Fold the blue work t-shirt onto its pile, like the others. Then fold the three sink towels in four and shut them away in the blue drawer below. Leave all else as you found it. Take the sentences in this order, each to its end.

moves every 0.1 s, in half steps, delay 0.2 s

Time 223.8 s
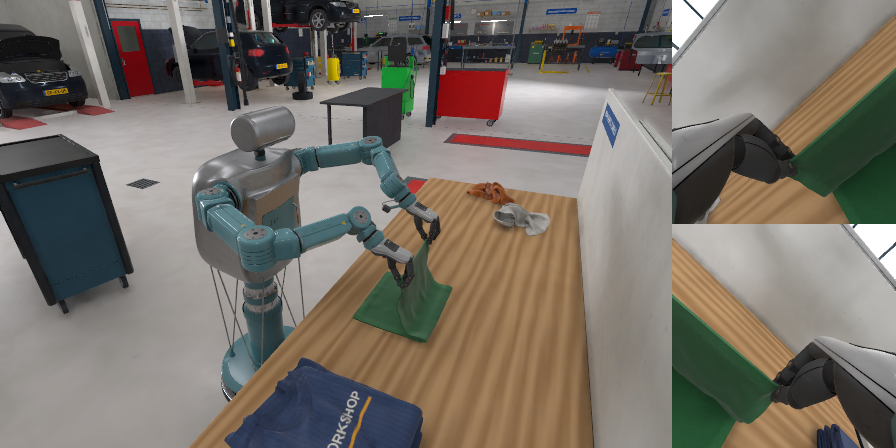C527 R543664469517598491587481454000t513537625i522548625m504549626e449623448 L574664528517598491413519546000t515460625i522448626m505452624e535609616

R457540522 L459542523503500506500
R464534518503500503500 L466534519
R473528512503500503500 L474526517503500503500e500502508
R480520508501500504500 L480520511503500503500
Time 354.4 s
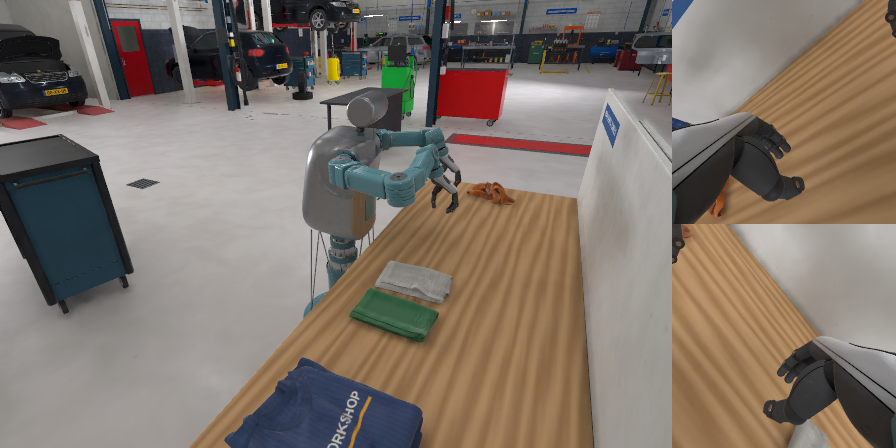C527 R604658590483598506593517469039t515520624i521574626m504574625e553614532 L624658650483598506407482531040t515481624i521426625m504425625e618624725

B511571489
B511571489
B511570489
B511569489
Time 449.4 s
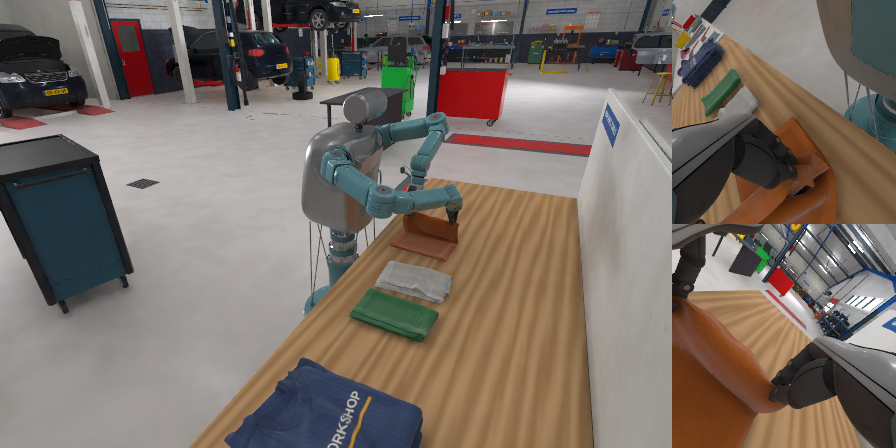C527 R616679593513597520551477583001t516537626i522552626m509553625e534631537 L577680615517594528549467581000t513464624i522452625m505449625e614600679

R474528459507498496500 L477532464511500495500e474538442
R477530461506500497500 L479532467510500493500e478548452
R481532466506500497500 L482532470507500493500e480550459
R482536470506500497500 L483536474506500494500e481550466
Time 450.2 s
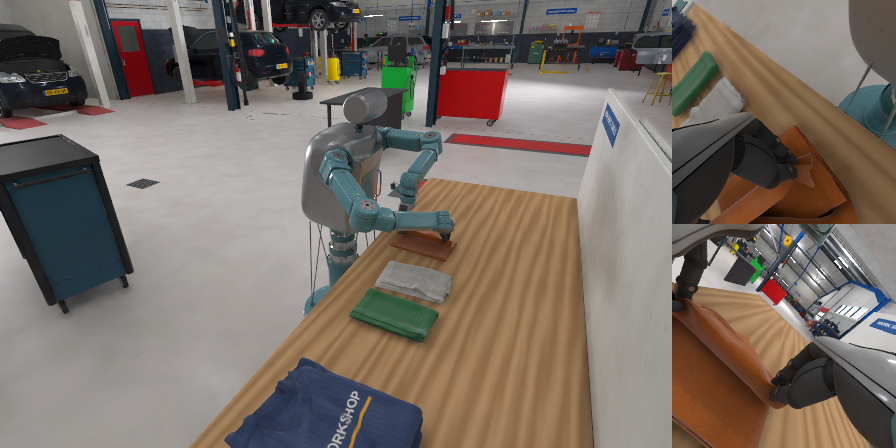C527 R607693578517595528549467581001t516537626i522552626m509553625e522641534 L568694603524588541546453575000t513464624i522452625m505449625e604618660

R493524490 L494520491503500497500e487530490
R497512494 L499512496
hold
R500502500
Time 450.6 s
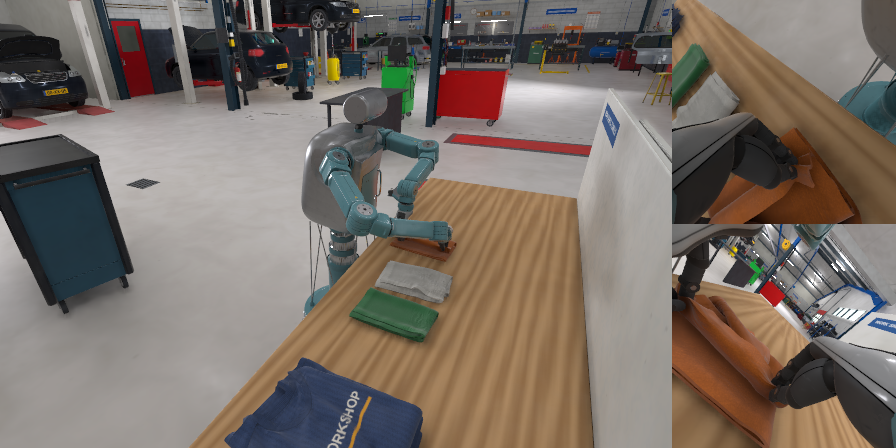C527 R606697576518594529549466580001t516537626i522552626m509553625e520644534 L567699601526587543545450574000t513464624i522452625m505449625e601625657

hold
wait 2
R499498499t505542477m496488493 L499496499t507462481i496525486
R500494497t503530486i497483492m496494496 L500494497t505473488i497514492m499505496e500508500
Rt501506496i499502499m496507499 Lt503495498i499492501m499491500e500510500
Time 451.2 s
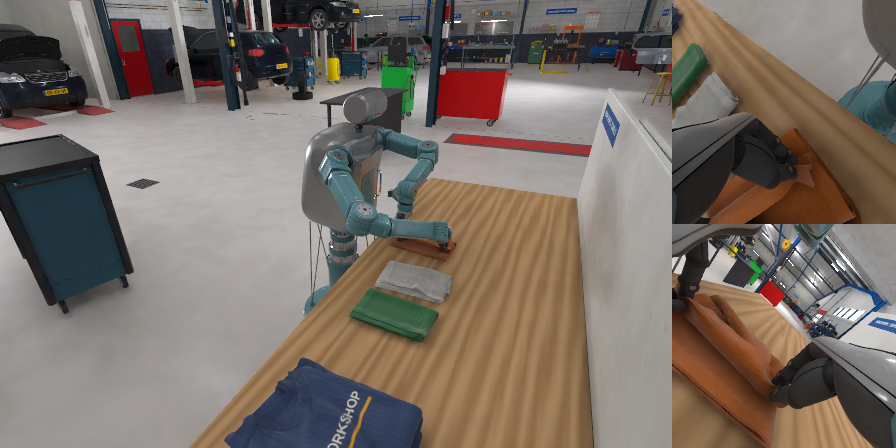C527 R606698576518594529549466580001t515537626i522552626m508553625e520644534 L567699601526587542545450574000t513464624i522452625m505449625e601625657

Rt500488499i499516500m498517500 Lt502512500i500480501m499486500
Rt500485499i498519499m499516500 Lt502515500i499479501m500484500
Rt501483500i498519498m499515501 Lt502518501i499480499m500485501
Rt500491500i499509499m500506501 Lt500508500i499491499m500492500
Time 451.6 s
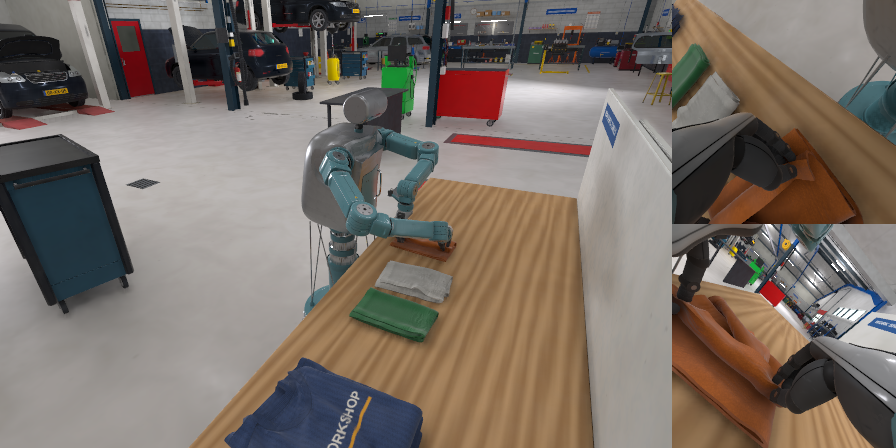C527 R606697576518594529549466580020t515530624i522564626m504566625e520644534 L567698601526587543545450574019t515470624i522437626m504436625e601626658

Rt500498500i500502500m500501500 Lt500502500i500498499m500497500
R499500499t500499500i500500501m500501500 L499498499t499500500i500501500m500499500
R496494493497500503500t500495500i500504500m500505500 L494492494496502504500t500505500i500495500m500494500
R493488487491502506500i500505500 L493486490490502507500e511512514
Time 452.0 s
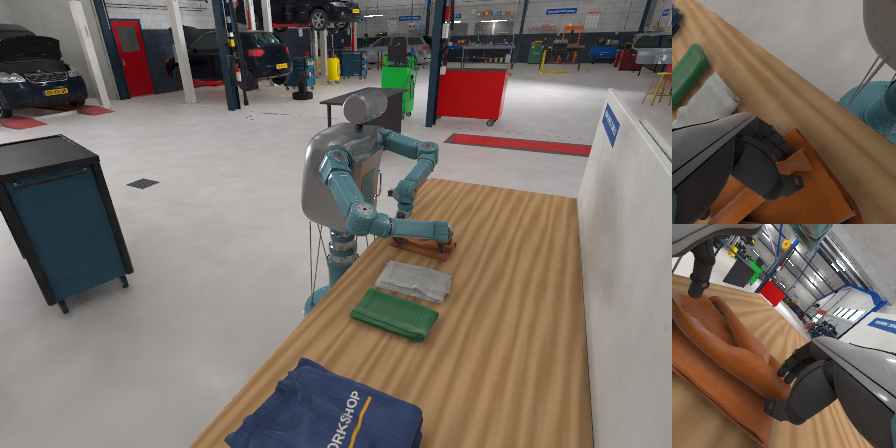C527 R606697575518594529549466580036t515521624i521572625m504572625e520644534 L567698601526587543545450574035t515478624i521428625m504428625e601626657

R496478493486500508500 L497478494483500511500e525524532
R497472500481500512500e514456492 L503472500477500514500e535530547
R500468503479500512500 L506468503474500517500e536532554
R500470503479500512500 L506470503474500517500e533526554
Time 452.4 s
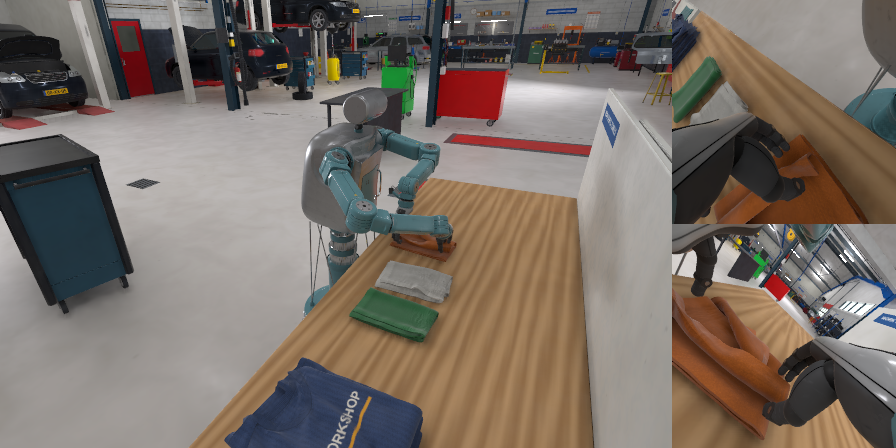C527 R605693574512597520551476583046t515517624i521577625m504577625e521638532 L566694599520593532549462579045t515483624i521423625m504423625e605630663

R500476506480500514500 L507476504476500515500
R500482506480500514500 L507484504474500514500
R501490507480500511500 L508492506476500515500
R501496510480500511500 L510498507476500515500
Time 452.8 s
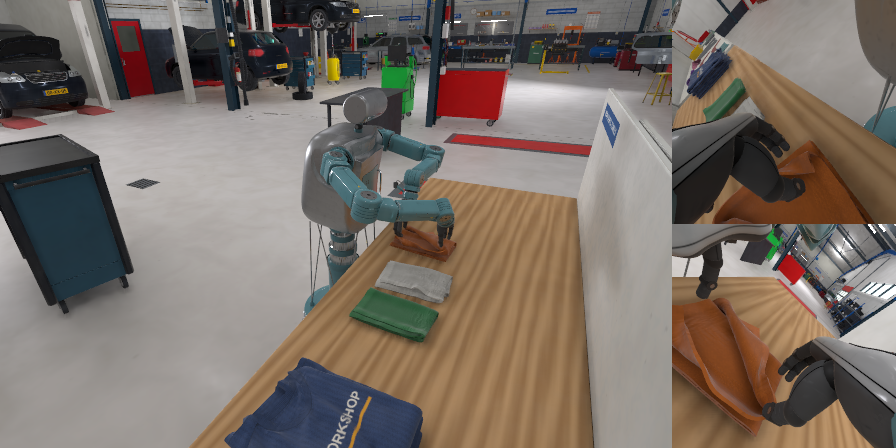C527 R604688574503600505552494585046t515516624i521577625m504577625e525630532 L567689599509599514552484584045t515483624i521423625m504423625e612635674

R503500514479500512500 L513500510476500515500
R504500518480500514500 L514502512474500517500
R504500521481500512500 L517502512476500515500
R504502518484500510500 L515502510479500512500
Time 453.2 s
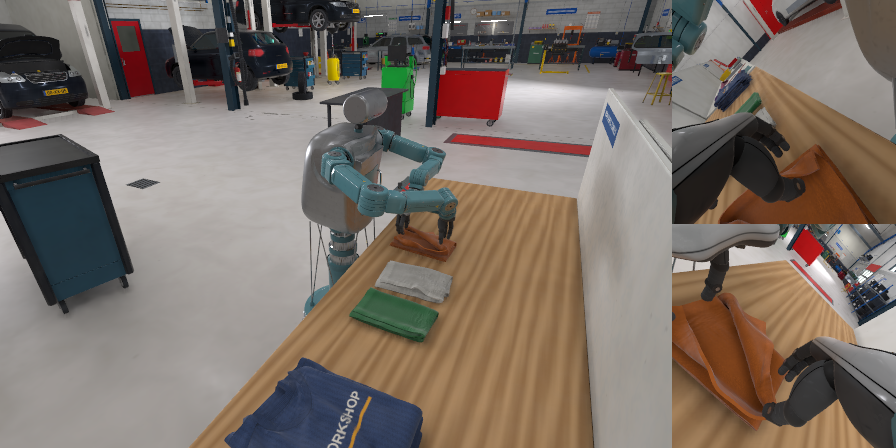C527 R604687576494599490552512584046t515516624i521577625m504577625e532626535 L569688600497600495553505585045t515483624i521423625m504423625e615641687

R504502516487500507500 L511502509484500510500
R503502511491500506500 L508502506490500507500
R501500507494500503500 L506500503
L501500501499500501500
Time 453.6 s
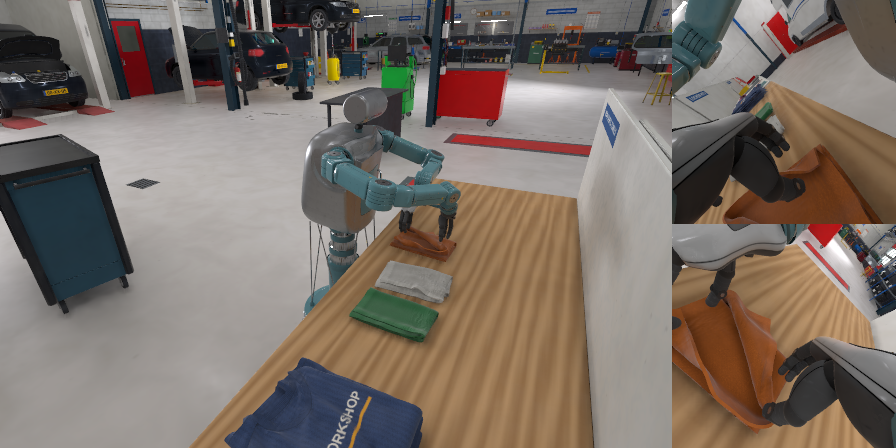C527 R605688579488597480551523583046t515516624i521577625m504577625e537623538 L571689602490598483552520583045t515483624i521423625m504423625e616646696

hold
hold
hold
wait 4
R497494494 L497510503499500501500
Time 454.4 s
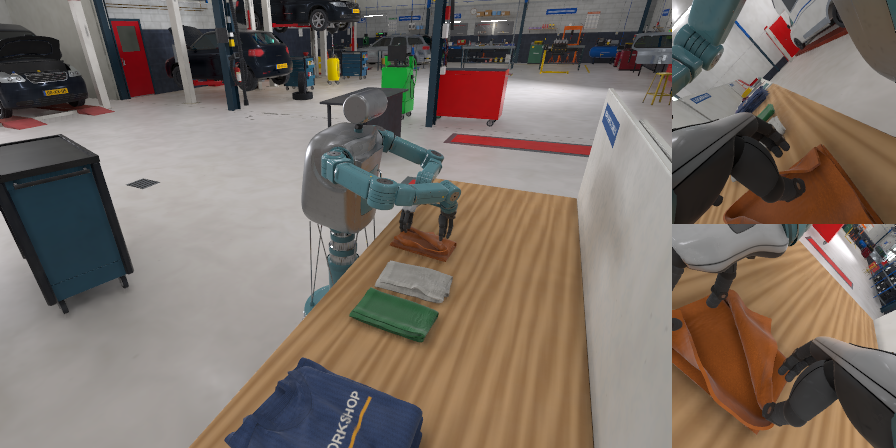C527 R605688579488597479551524582046t515516624i521577625m504577625e538623538 L572689602489598482551521583045t515483624i521423625m504423625e616647696

R497486486503502500500 L491518506494500503500
R498478480506506497500e483486488 L487526510491500506500
R499474476506508497500 L486530508490500507500
R499472473506508497500 L487528501490500507500
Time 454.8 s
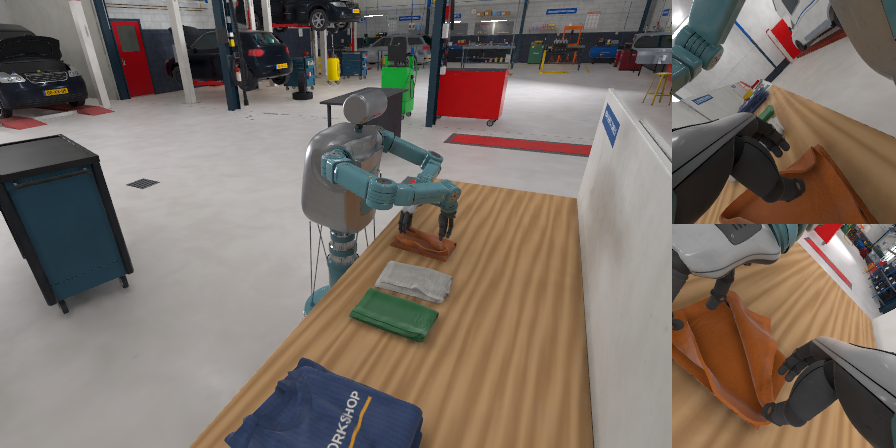C527 R605685577488598481553522582046t515516624i521577625m504577625e536622537 L570692603487597479551525582045t515483624i521423625m504423625e615650699

R499474473506508497500 L486522491493500504500
R499476473504508496500 L481514477496500501500
R499478476503510497500 L477508467
R500480477503512497500 L477504461
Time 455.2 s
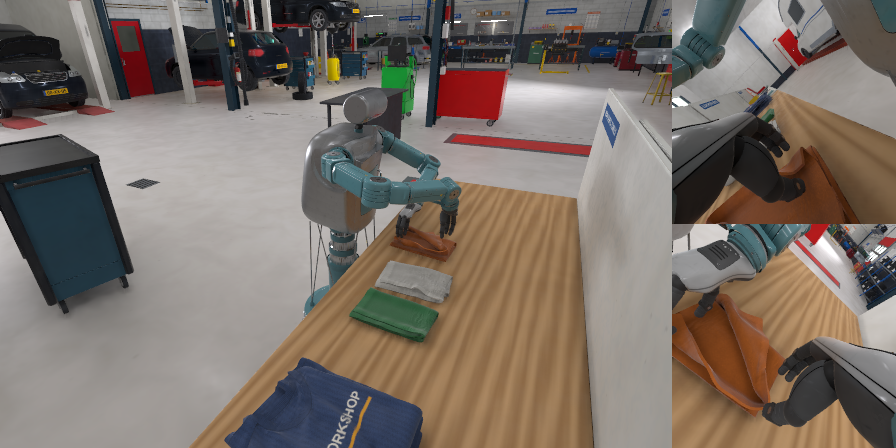C527 R604679572489598486558518579046t515516624i521577625m504577625e531620534 L566696601484595474550531581045t515483624i521423625m504423625e613655699

R502480479503512497500 L478502463
R502480479503512497500 L477500464
R500480480501512499500 L477500464e488500462
R502482479501512499500 L475500463
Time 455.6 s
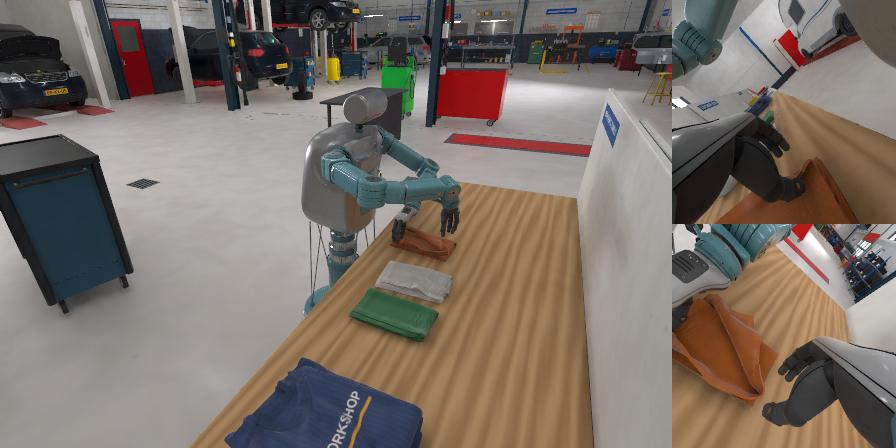C527 R605675567490599489565515574046t515516624i521577625m504577625e528619532 L561697593484595474550531581045t515483624i521423625m504423625e610657691

R502482479501512499500 L477498464
R502484479503514497500 L482488470501498499500
R502484482503514497500 L489476477504498496500
R502486482501512499500 L499468487507500496500
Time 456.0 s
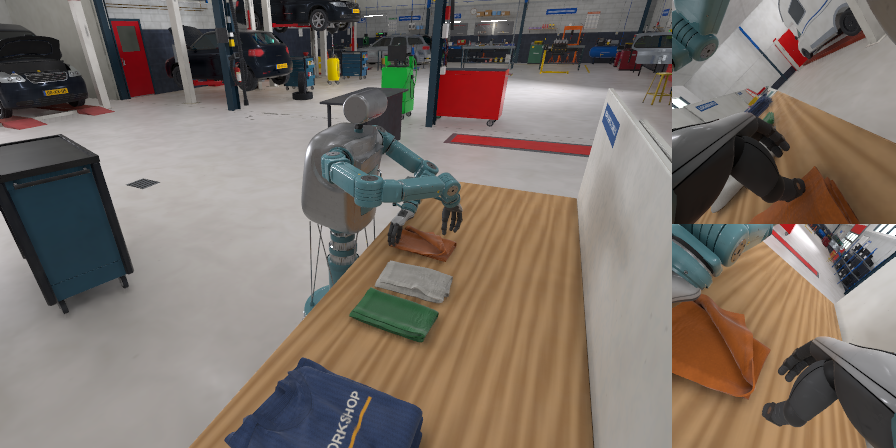C527 R605671563491599491572513568046t515516624i521577625m504577625e525617531 L557696586484595474550530581045t515483624i521423625m504423625e607656682

R503486483501512499500 L507464496509500494500
R503488483503512497500 L514466503510500493500
R503488483503514497500 L518470507511500495500
R505490485501512499500 L524474513511500495500
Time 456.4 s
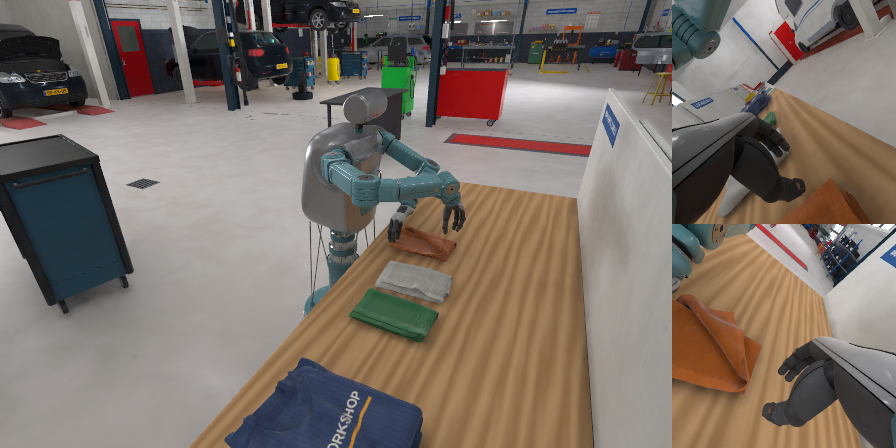C527 R605668559491599494578511561046t515516624i521577625m504577625e523617530 L558689585488597480551523583045t515483624i521423625m504423625e608650678

R504492487501510499500 L528478517509500494500
R503496492500508497500 L525484517507500496500
R502496493500506497500 L520490514506500497500
L510494510
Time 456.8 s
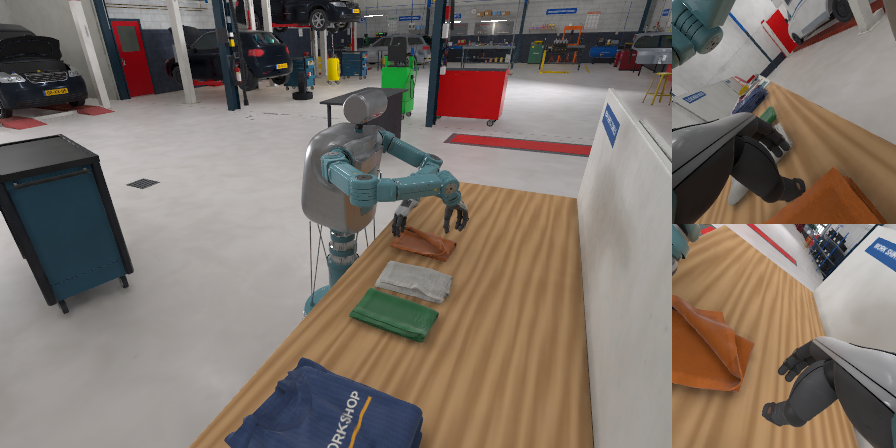C527 R606667556493600496583509555046t515516624i521577625m504577625e521616530 L563685588492599487551516584045t515483624i521423625m504423625e611645679

hold
L500500500
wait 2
L514498512501502499500t500495500i500504500m500504500
L529496525503504497500
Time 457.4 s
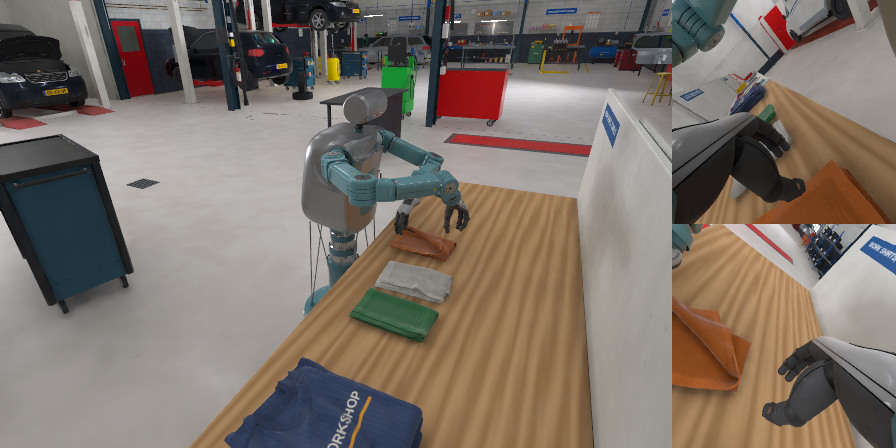C527 R606666556493600496584508554046t515516624i521577625m504577625e521616530 L565684589493599488552514585045t515483624i521423625m504423625e612644680

L547494538504504496500i500504500m500504500
L560496548506504497500t500496500i500504500m500504500e525482549
L564496552506506497500t500497500i500504500m500504500
L566498551507506496500t500497500m500504500
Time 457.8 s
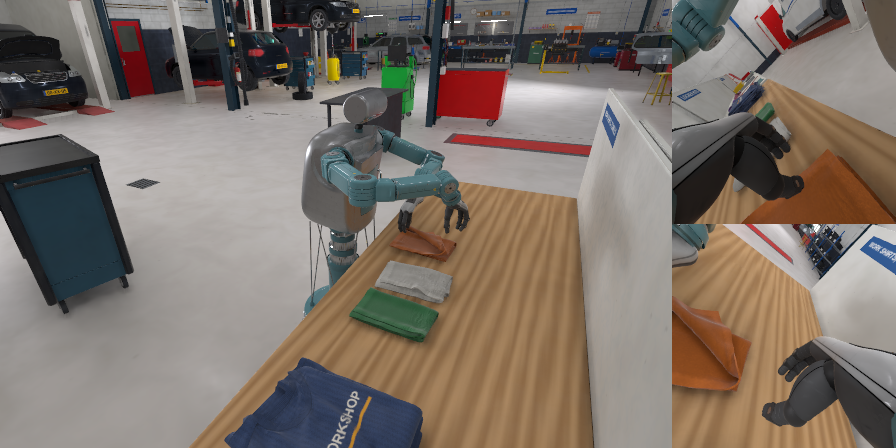C527 R606666556493600496584508554046t515516624i521577625m504577625e521616530 L572683595494599490554511584037t515479624i521427625m504427625e616642687

L564500549507506496500i500501500m500501500
L564502546507506496500t501486497i500508498m500504499
L564510546506506497500t500499500i500501500m500500501
L563520542506506497500t501489497i500507499m500504499
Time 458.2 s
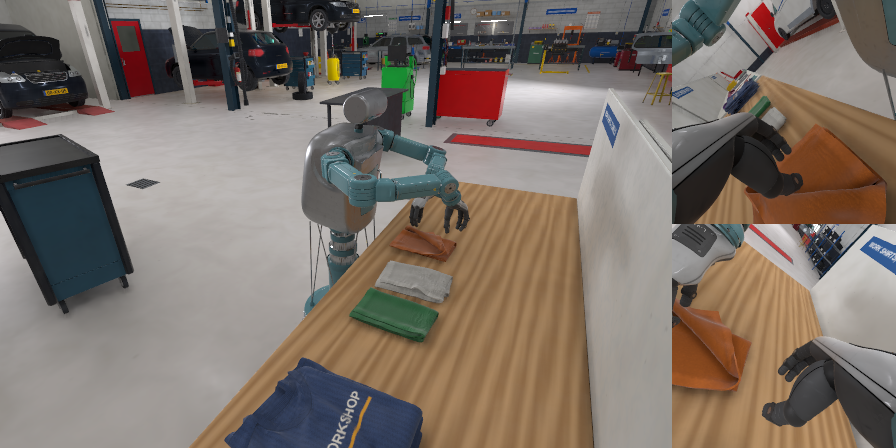C527 R606666556493600496584508554046t515516624i521577625m504577625e521616530 L586683606497600495558506582030t515475624i521430625m504430625e619640697

L557530539506506497500t499506502i500497502m500500501
L550534532504504496500i500498501
L539530526504504496500t499507502
L528522517
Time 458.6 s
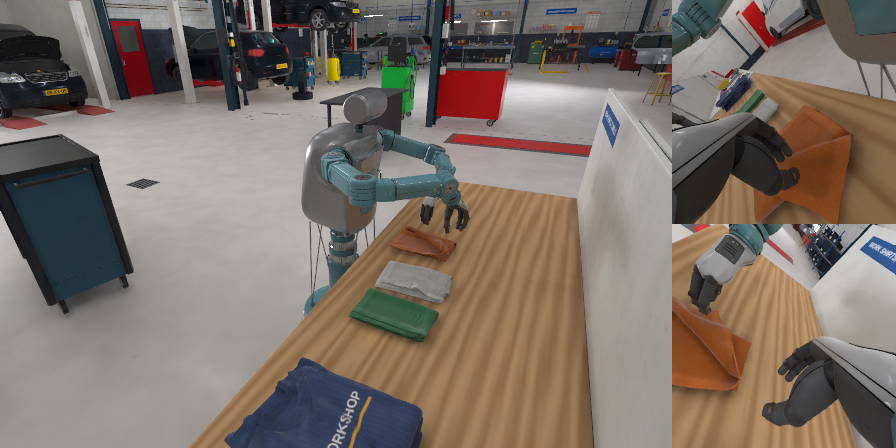C527 R606666556493600496584508554046t515516624i521577625m504577625e521616530 L599687615498600499561502579021t516470623i521434625m504433625e619641704

L514512509
hold
hold
L500500500
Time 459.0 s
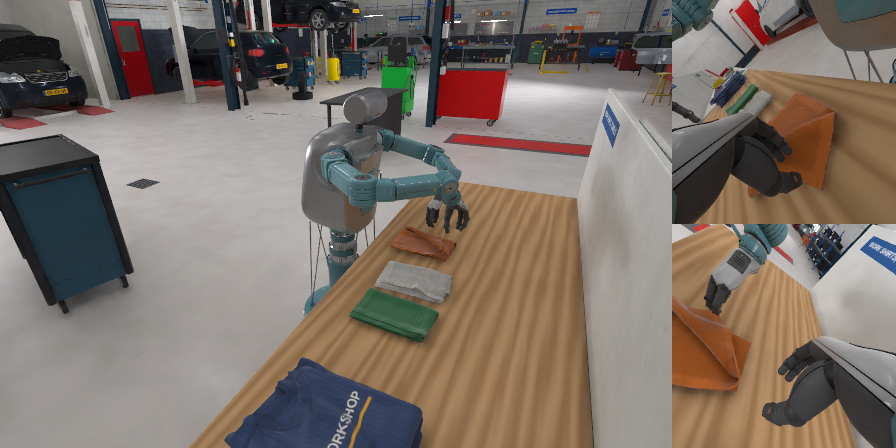C527 R606666556493600496584508554046t515516624i521577625m504577625e521616530 L604691618500600500562500578028t515475625i521432625m504432626e619642706

hold
L500508500e500496497
L497522500500502500500
L496532499500504500500
L496538499500504500500
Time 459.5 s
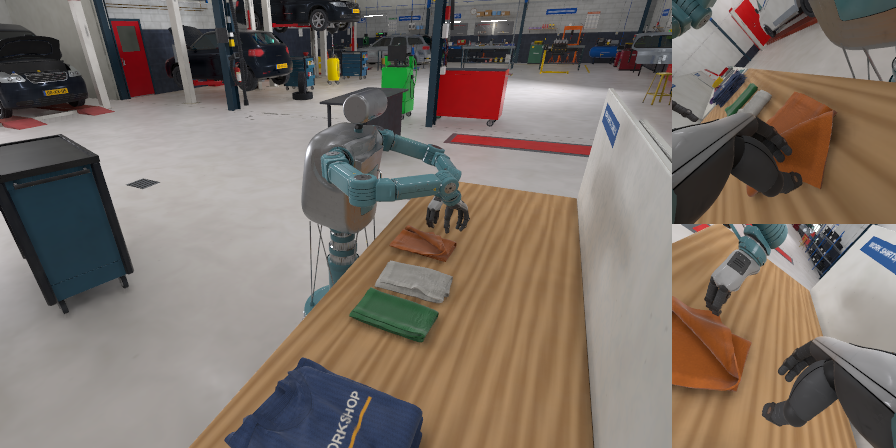C527 R606666556493600496584508554046t515516624i521577625m504577625e521616530 L604693618500600500563500578028t515475625i521432625m504432626e619642706

L496536499
R500500500 L494536500500502500500
L497526500500504500500
L499514499
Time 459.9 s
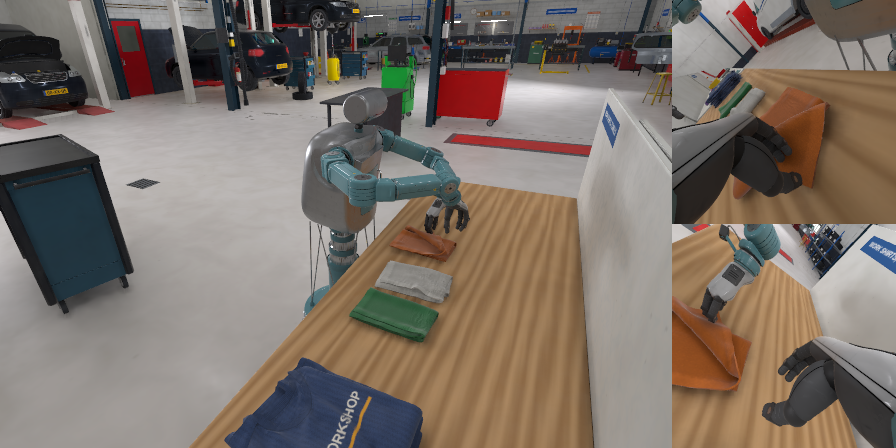C527 R606666556493600496584508554046t515516624i521577625m504577625e521616530 L603701618500600500564500577028t515475625i521432625m504432626e617646705

hold
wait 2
L500502500m500499500
L500506500
L501510501500498500500
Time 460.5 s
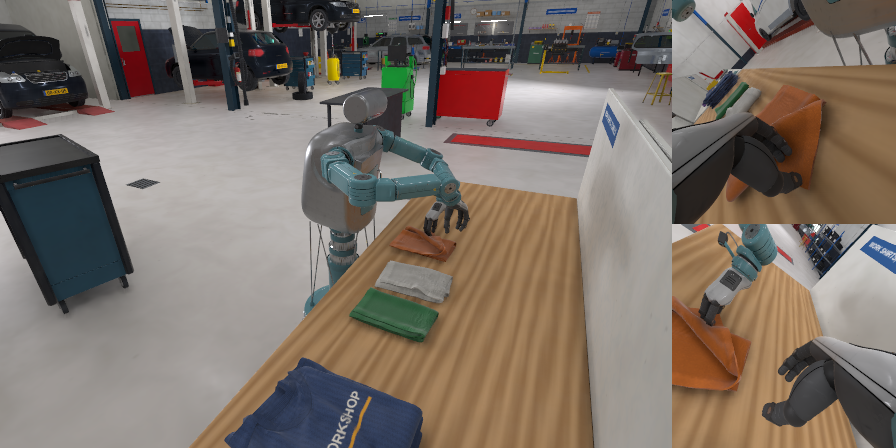C527 R606667556493600496584508554046t515516624i521577625m504577625e521616530 L602703618500600500565500576028t515475625i521432625m504432625e617647704

L500512500
Lm500499500
L501506501
L501506501501500499500
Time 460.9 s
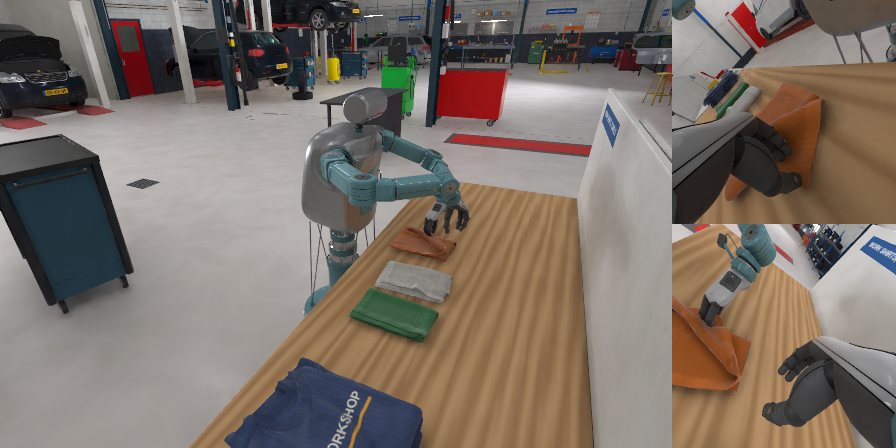C527 R606666556493600496584508554046t515516624i521577625m504577625e521616530 L602704618500600500565500576028t515475625i521432625m504432625e617648704

hold
hold
hold
Lt501500499
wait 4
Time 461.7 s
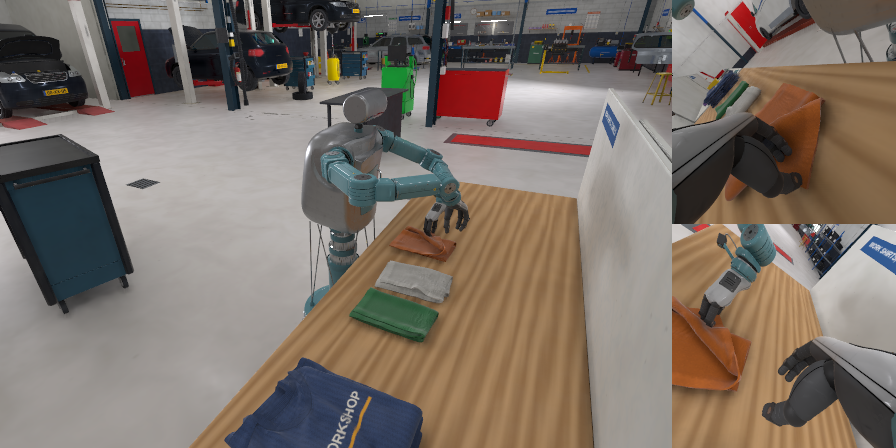C527 R606666556493600496584508554046t515516624i521577625m504577625e521616530 L602704618500600500565500576028t515475624i521432625m504432625e617648705

Lt501490498i500507498m500503499
L500504500t502477494i499515496m500507498
L499506499t503466487i499523492m500512496
Lt503471487i499520492m500511496
L497502497t502481491i500514494m500509497
L497502497i500515494m500507499
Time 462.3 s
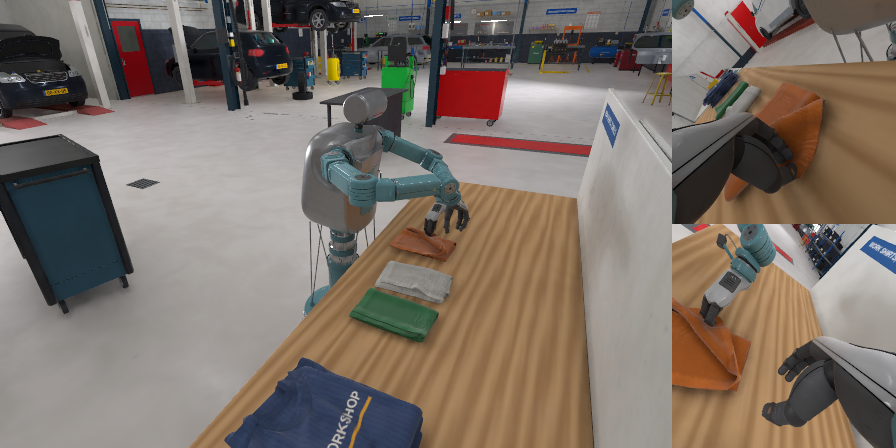C527 R606667556493600496584508554046t515516624i521577625m504577625e521616530 L602705617500600500565500576000t516454618i520445622m504440622e617648704

L497504497t503484492i500516494
L497504497t503483491i498517493m500506499
L497506497t503482490i497518492m501506498
Lt504481490i497518492m501506498
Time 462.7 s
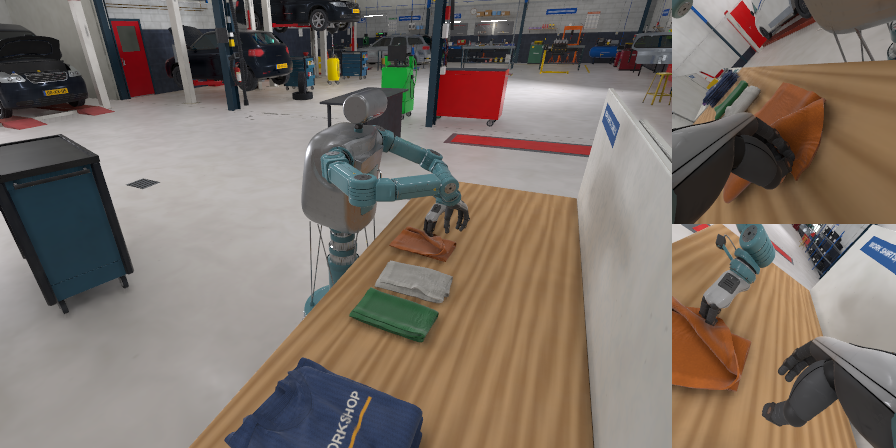C527 R606666556493600496584508554046t515516624i521577625m504577625e521616530 L602705617500600500565500576000t516451618i523446623m504446621e617648703

L499506499t504480490i499519491m501506498
L497506500i498519491m500506498
L499506499t505480490i498519491
L499506499t505479489i499520491m500506498
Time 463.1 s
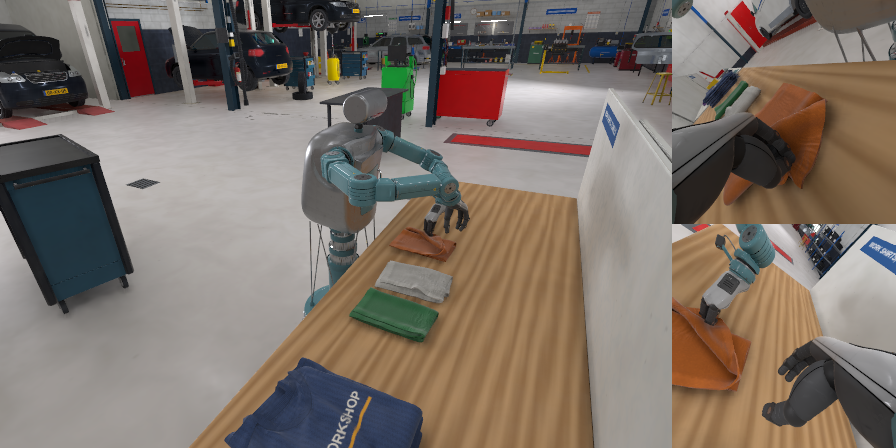C527 R606666556493600496584508554046t515516624i521577625m504577625e521616530 L601705616500600500565500576000t514451618i521447623m505449621e616648703

Li499521490
Lt505478488
Li499521489m500506497
L500506500
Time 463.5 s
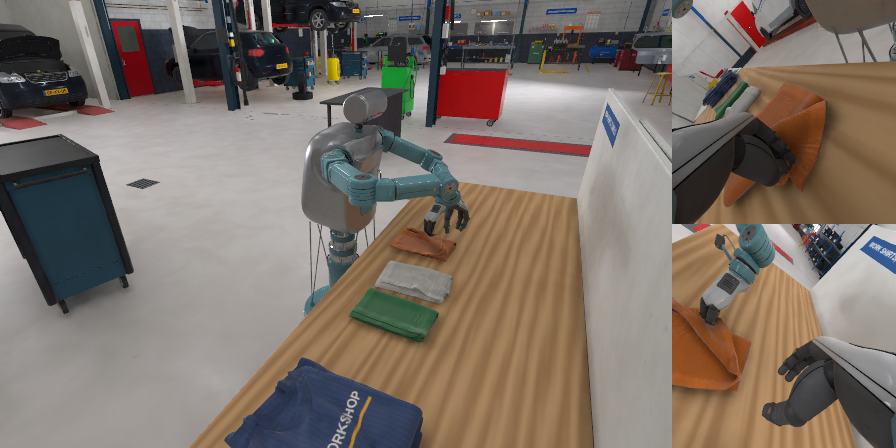C527 R606666556493600496584508554046t515516624i521577625m504577625e521616530 L601704616500600500565500576000t514451620i520448624m504451622e616648703

Lt506477487i499522489
Lm501506497
hold
L501504501t506477487m501507497
L500496500501500499500
L497484500504502496500i498522488
L494468497506504494500t506476486i498523488
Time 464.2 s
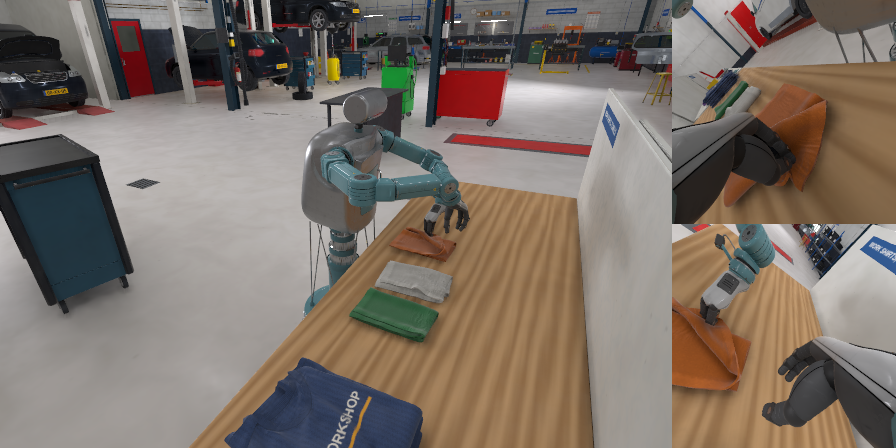C527 R606666556493600496584508554046t515516624i521577625m504577625e521616530 L601704616500600500565500576000t514451620i521448624m504451622e617648703

L490456493507506493500m501507496
L485452490509506492500
L483462491507506493500t505476486
L490482496
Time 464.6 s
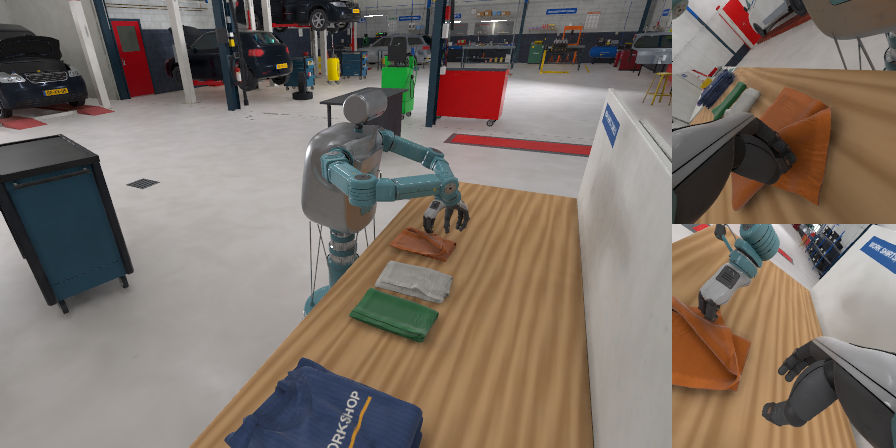C527 R606666556493600496584508554046t515516624i521577625m504577625e521616530 L600697615505600505567493574000t515450620i522448625m505451623e618642699

hold
hold
R501502516500504500500t500505500i500496500m500496500 L505492511499494501500t504478487i497522489m499506497
R502506531501508499500t500506500i500495500m500495500 L511480526499488501500t502493495i499509495m499497500
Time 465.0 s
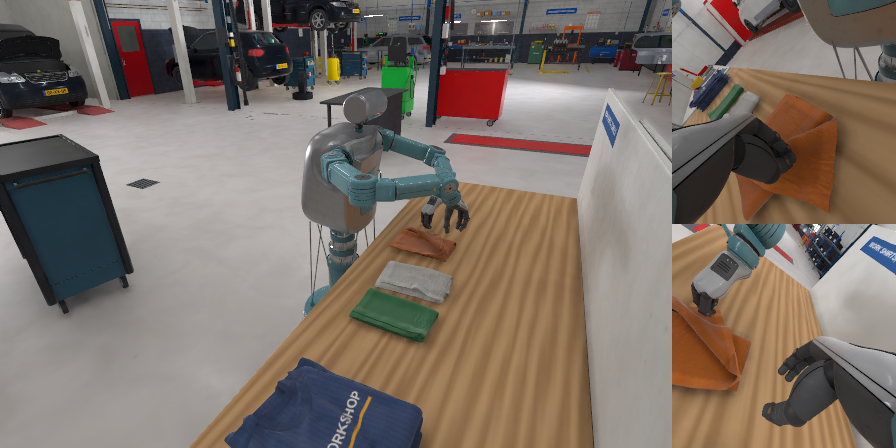C527 R606666556493600496584508554046t515516624i521577625m504577625e521616530 L598693614508599507568490572000t515450620i522447625m505451623e618641697

R502510551501514499500m500495500 L518470539497482503500t500517502i500490500m499485502
R502516562501518499500t500504500m500498500 L523464547497476503500t499531504i501481502m499480503
R503518569500518497500t501513498i500492499m500496499 L526464553497472503500t499530504i501481502m499483503
R502518571500518497500t500502500i500498500m500498500 L526466553497472503500t499519502i500486502m500487502
